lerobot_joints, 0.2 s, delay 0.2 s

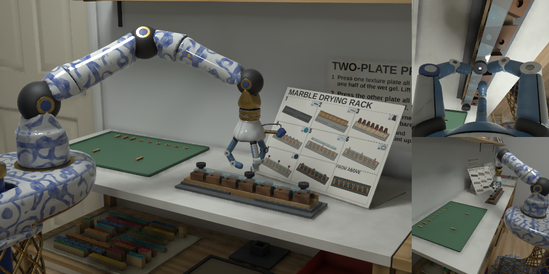R joints 23 61 -52 74 49 68 115, 418 -440 82, 0 1 -100, -97 24 0, 34, tips 0 -26 132, 24 7 131, -19 16 131. Torso joints 533. Base. Camera -947 -1215 597, 80 54 -26, 56 -83 -1
{"j1.pos": 22.9, "j2.pos": 61.2, "j3.pos": -52.4, "j4.pos": 74.5, "j5.pos": 49.1, "j6.pos": 67.5, "j7.pos": 114.9, "grip.pos": 24, "thumb_x.pos": 0.0, "thumb_y.pos": -25.8, "thumb_z.pos": 131.8, "index_x.pos": 23.7, "index_y.pos": 7.4, "index_z.pos": 130.9, "middle_x.pos": -18.8, "middle_y.pos": 15.7, "middle_z.pos": 130.7, "t1.pos": 532.9, "forward.pos": 0.0, "left.pos": 0.0, "turn_left.pos": 0.0}

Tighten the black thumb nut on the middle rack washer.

{"j1.pos": 24.6, "j2.pos": 53.9, "j3.pos": -49.7, "j4.pos": 76.4, "j5.pos": 41.8, "j6.pos": 68.6, "j7.pos": 89.4, "grip.pos": 42, "thumb_x.pos": 0.0, "thumb_y.pos": -37.4, "thumb_z.pos": 139.4, "index_x.pos": 33.3, "index_y.pos": 17.7, "index_z.pos": 139.8, "middle_x.pos": -32.2, "middle_y.pos": 19.4, "middle_z.pos": 139.6, "t1.pos": 532.9, "forward.pos": 0.0, "left.pos": 0.0, "turn_left.pos": 0.0}
